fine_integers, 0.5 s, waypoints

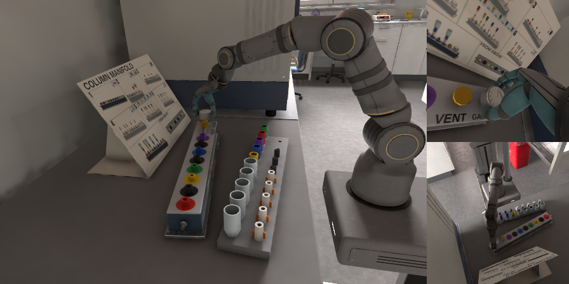R 558 -187 96, -2 0 -100, 89 -45 -2, 53, tips 12 6 105, 20 72 105, 6 71 105. Base. Camera 333 674 431, 20 -87 -44, -98 -21 -4
55848,-18662,9607,-26651,-16402,200,5251,1250,649,10456,1995,7179,10546,560,7142,10534,0,0,0

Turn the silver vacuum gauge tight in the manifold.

55966,-18232,10007,-13638,-28295,30,5275,1257,666,10458,1991,7192,10555,548,7148,10583,7,3,-1
